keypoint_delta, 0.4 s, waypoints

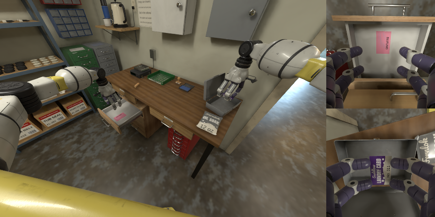R 492 499 686, -2 100 -2, -81 -3 -59, 45, tips 29 -35 211, 29 35 210, -29 35 210, -29 -35 210. L -497 701 845, 5 100 7, -76 0 65, 96, tips 29 61 234, 29 -60 234, -29 -61 234, -29 61 235. Camera 1405, 0 67 74, 100 0 0

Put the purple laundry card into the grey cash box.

R499541506494498496517502514t500505498i500493497m500493497r500506498 L499500500497500502504500497i500499500m500500500r500500500
